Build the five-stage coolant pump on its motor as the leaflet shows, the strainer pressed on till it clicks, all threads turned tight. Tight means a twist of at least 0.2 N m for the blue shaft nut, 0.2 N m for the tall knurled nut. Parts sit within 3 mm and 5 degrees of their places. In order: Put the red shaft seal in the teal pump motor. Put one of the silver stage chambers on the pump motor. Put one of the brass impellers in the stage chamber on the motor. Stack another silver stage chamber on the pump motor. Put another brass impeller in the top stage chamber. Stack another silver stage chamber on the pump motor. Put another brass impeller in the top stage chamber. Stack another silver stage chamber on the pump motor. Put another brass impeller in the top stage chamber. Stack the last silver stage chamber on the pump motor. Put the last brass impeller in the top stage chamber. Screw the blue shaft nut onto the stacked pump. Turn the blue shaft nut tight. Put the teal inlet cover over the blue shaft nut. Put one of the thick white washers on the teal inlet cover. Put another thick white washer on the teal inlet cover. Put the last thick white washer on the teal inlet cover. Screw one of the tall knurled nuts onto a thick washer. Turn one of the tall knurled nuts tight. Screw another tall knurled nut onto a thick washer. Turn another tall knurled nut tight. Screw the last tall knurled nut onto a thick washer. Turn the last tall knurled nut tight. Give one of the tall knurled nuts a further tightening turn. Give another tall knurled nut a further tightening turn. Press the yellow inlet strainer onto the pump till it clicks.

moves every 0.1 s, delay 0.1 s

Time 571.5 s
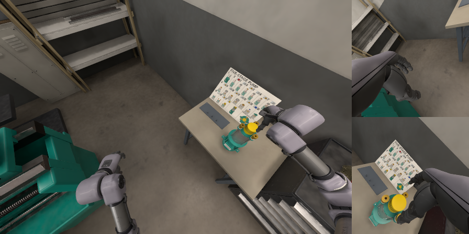C561 R600626315499600499551501586090t515494624i525599626m505600626r489540566l473538560e632609230 L426664267495600498514499401059t515490625i524416626m505416625r486415622l464416609e462652180

done
